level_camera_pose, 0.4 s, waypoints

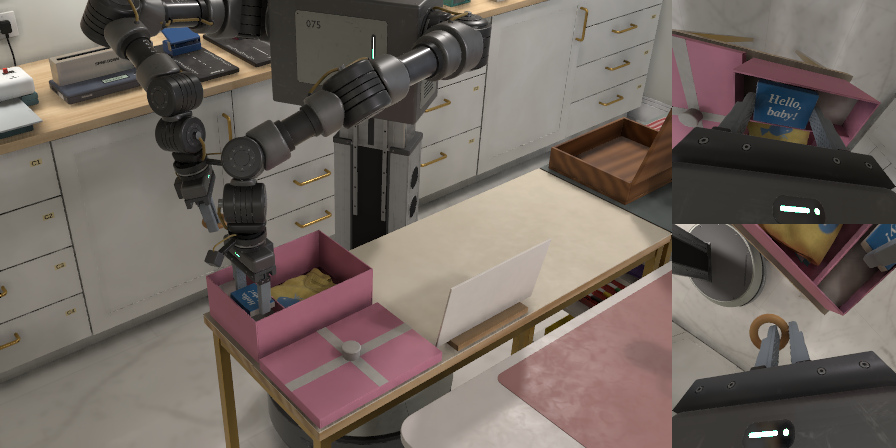R -261 891 1415, 21 98 0, 2 0 -100, 15. L -168 947 1240, 0 100 0, -60 0 80, 74. Base. Camera 1053, 0 54 84, 100 1 0
R435723604521598500502500400015 L458737560500600500440500580074 B500500500

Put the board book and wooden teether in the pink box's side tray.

R435723604521598500502500400011 L458741560500600500440500580071
